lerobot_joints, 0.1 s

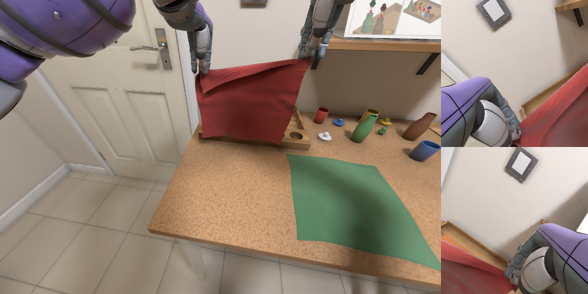R joints 150 38 -79 100 -110 90 -118, 596 -113 290, 18 0 -98, 98 -3 18, 0, tips 14 51 120, 23 52 124, 4 56 126, -12 49 122. L joints 136 37 -68 104 61 -93 59, 602 104 249, 18 0 -98, -98 3 -18, 0, tips 15 -47 121, 17 -57 126, 4 -55 124, -12 -51 122. Torso joints 253. Base. Head 8 42. Camera 213 12 361, 74 10 -67, 14 -99 0
{"right_j1.pos": 150.1, "right_j2.pos": 38.0, "right_j3.pos": -78.8, "right_j4.pos": 100.2, "right_j5.pos": -109.8, "right_j6.pos": 90.3, "right_j7.pos": -118.3, "right_grip.pos": 0, "right_thumb_x.pos": 14.4, "right_thumb_y.pos": 50.7, "right_thumb_z.pos": 120.0, "right_index_x.pos": 22.8, "right_index_y.pos": 52.0, "right_index_z.pos": 124.4, "right_middle_x.pos": 3.7, "right_middle_y.pos": 55.9, "right_middle_z.pos": 125.5, "right_ring_x.pos": -12.4, "right_ring_y.pos": 49.3, "right_ring_z.pos": 121.9, "left_j1.pos": 136.1, "left_j2.pos": 37.0, "left_j3.pos": -67.7, "left_j4.pos": 103.8, "left_j5.pos": 61.0, "left_j6.pos": -93.2, "left_j7.pos": 58.8, "left_grip.pos": 0, "left_thumb_x.pos": 14.5, "left_thumb_y.pos": -46.7, "left_thumb_z.pos": 121.4, "left_index_x.pos": 16.6, "left_index_y.pos": -57.3, "left_index_z.pos": 125.5, "left_middle_x.pos": 3.9, "left_middle_y.pos": -54.8, "left_middle_z.pos": 124.2, "left_ring_x.pos": -12.5, "left_ring_y.pos": -50.6, "left_ring_z.pos": 121.9, "t1.pos": 252.6, "forward.pos": 0.0, "left.pos": 0.0, "turn_left.pos": 0.0, "pan.pos": 8.0, "tilt.pos": 42.0}

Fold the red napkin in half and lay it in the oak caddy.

{"right_j1.pos": 150.4, "right_j2.pos": 38.5, "right_j3.pos": -78.3, "right_j4.pos": 102.2, "right_j5.pos": -107.7, "right_j6.pos": 92.4, "right_j7.pos": -117.3, "right_grip.pos": 0, "right_thumb_x.pos": 18.7, "right_thumb_y.pos": 68.7, "right_thumb_z.pos": 110.3, "right_index_x.pos": 19.6, "right_index_y.pos": 36.9, "right_index_z.pos": 117.7, "right_middle_x.pos": 4.9, "right_middle_y.pos": 46.0, "right_middle_z.pos": 120.6, "right_ring_x.pos": -12.4, "right_ring_y.pos": 49.3, "right_ring_z.pos": 121.9, "left_j1.pos": 136.1, "left_j2.pos": 37.5, "left_j3.pos": -67.1, "left_j4.pos": 105.7, "left_j5.pos": 63.0, "left_j6.pos": -95.4, "left_j7.pos": 59.8, "left_grip.pos": 0, "left_thumb_x.pos": 18.9, "left_thumb_y.pos": -69.5, "left_thumb_z.pos": 109.1, "left_index_x.pos": 19.5, "left_index_y.pos": -37.4, "left_index_z.pos": 117.3, "left_middle_x.pos": 4.6, "left_middle_y.pos": -47.9, "left_middle_z.pos": 120.6, "left_ring_x.pos": -12.5, "left_ring_y.pos": -51.4, "left_ring_z.pos": 121.8, "t1.pos": 252.6, "forward.pos": 0.1, "left.pos": 0.0, "turn_left.pos": 0.0, "pan.pos": 8.0, "tilt.pos": 42.1}
